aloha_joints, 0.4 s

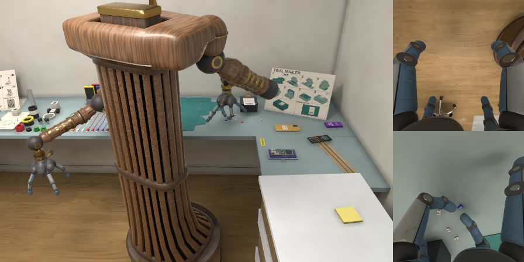R joints 28 57 -98 88 57 -83 7, 631 -27 805, -1 -1 -100, 54 84 -1, 20, tips 0 -20 163, 144 0 160, 0 19 163, -146 0 158. L joints 88 35 85 75 -35 -80 -2, -333 623 661, 0 0 -100, 96 -27 0, 195, tips 0 110 179, 110 0 179, 0 -110 179, -110 0 179. Torso joints 437. Base. Camera -1053 -931 1866, 70 48 -52, 54 -84 -4
[1.539, 0.605, 1.491, 1.306, -0.610, -1.402, -0.026, 1.00, 0.000, 0.110, 0.179, 0.110, 0.000, 0.179, 0.000, -0.110, 0.179, -0.110, 0.000, 0.179, 0.489, 0.994, -1.709, 1.540, 0.998, -1.448, 0.125, 0.10, 0.000, -0.020, 0.163, 0.144, 0.000, 0.160, 0.000, 0.019, 0.163, -0.146, 0.000, 0.158, 0.437, 0.000, 0.000, 0.000]

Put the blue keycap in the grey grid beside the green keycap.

[1.539, 0.605, 1.491, 1.306, -0.610, -1.402, -0.027, 1.00, 0.000, 0.110, 0.179, 0.110, 0.000, 0.179, 0.000, -0.110, 0.179, -0.110, 0.000, 0.179, 0.473, 0.971, -1.713, 1.495, 0.972, -1.408, 0.112, 0.10, 0.000, -0.020, 0.163, 0.146, 0.000, 0.157, 0.000, 0.019, 0.163, -0.146, 0.000, 0.157, 0.437, 0.000, 0.000, 0.000]
